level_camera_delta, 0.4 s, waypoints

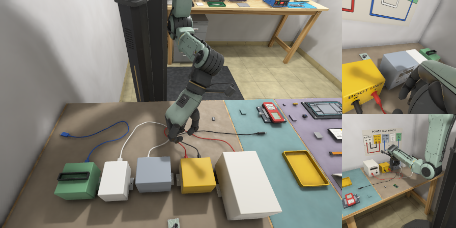R 61 475 298, 13 97 -19, -82 0 -58, 11, tips 23 35 129, 23 77 131, 8 52 90, -13 48 80. Base. Camera 564, 2 76 65, 100 -3 0

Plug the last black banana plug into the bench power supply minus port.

R642502535499449499499t500500500m500500500r500500500 B500500500
